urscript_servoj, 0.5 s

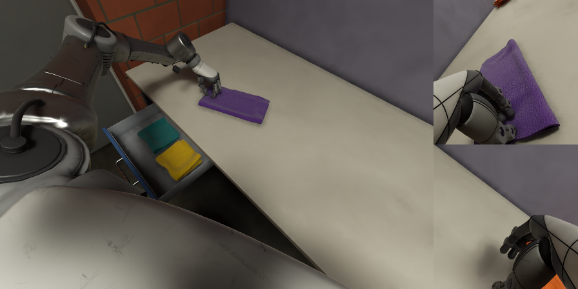R joints 59 128 -90 118 -105 26 -135, 373 -591 1003, 0 0 -100, 91 -41 0, 46, tips 14 20 134, 25 82 135, 6 82 135, -11 82 131. L joints 66 57 -100 54 -23 53 78, 687 328 842, 0 -2 -100, -20 98 -2, 11, tips 16 -37 134, 25 -64 135, 6 -65 135, -11 -60 131. Torso joints 745. Base. Head 25 58. Camera 117 28 1429, 48 22 -85, 42 -91 0
servoj([1.0270, 2.2332, -1.5791, 2.0513, -1.8250, 0.4567, -2.3512]) # right
rq_move(143) # right
set_thumb([0.014, 0.020, 0.134]) # right
set_index([0.025, 0.082, 0.135]) # right
set_middle([0.006, 0.082, 0.135]) # right
set_ring([-0.011, 0.082, 0.131]) # right
servoj([1.1510, 0.9948, -1.7418, 0.9498, -0.4040, 0.9327, 1.3673]) # left
rq_move(228) # left
set_thumb([0.016, -0.037, 0.134]) # left
set_index([0.025, -0.064, 0.135]) # left
set_middle([0.006, -0.065, 0.135]) # left
set_ring([-0.011, -0.060, 0.131]) # left
set_torso([0.745])
set_base([0.000, 0.000, 0.0000])
set_head([0.4328, 1.0104])

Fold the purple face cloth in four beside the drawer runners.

servoj([1.0273, 2.2333, -1.5785, 2.0519, -1.8255, 0.4575, -2.3505]) # right
rq_move(144) # right
set_thumb([0.013, 0.021, 0.134]) # right
servoj([1.1357, 0.9958, -1.7360, 0.8902, -0.3879, 0.9827, 1.3279]) # left
rq_move(226) # left
set_base([0.000, 0.000, -0.0001])
